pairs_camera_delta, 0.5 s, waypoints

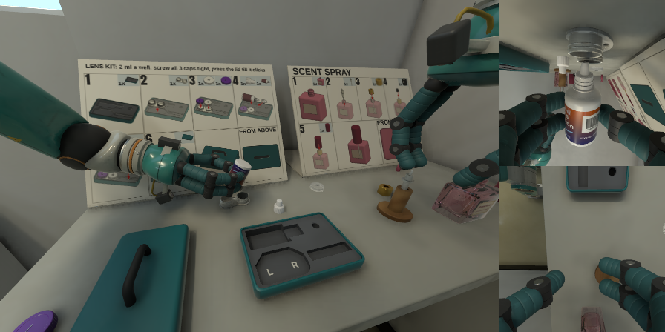R 228 -2 200, 0 90 43, -30 -41 86, 32, tips 0 -25 145, 12 24 147, -12 24 147. L -28 17 310, 96 20 22, -11 -43 89, 26, tips 0 22 145, 12 -21 146, -12 -21 146. Base. Head -14 26. Camera 216, 0 -90 -44

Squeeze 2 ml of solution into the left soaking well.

R: grip=+1 thumb thumb_x=+0 thumb_y=-1 thumb_z=+0 index index_x=+0 index_y=+0 index_z=+0 middle middle_x=+0 middle_y=+0 middle_z=+0 | L: position x=+0 y=+0 z=+0 grip=-14 thumb thumb_x=+0 thumb_y=-13 thumb_z=-4 index index_x=+0 index_y=+9 index_z=-3 middle middle_x=+0 middle_y=+11 middle_z=-4 | head pan=+0.0 tilt=-0.1
